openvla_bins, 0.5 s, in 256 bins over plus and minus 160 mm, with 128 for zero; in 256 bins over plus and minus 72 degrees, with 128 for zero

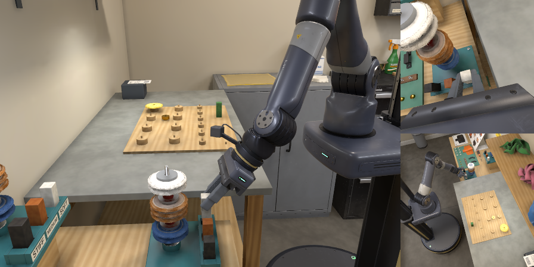R 14 150 713, -62 74 25, -5 -36 93, 21. Base. Camera 1302, -2 -93 -36

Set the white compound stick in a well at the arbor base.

128 130 129 128 128 128 1 128 128 128
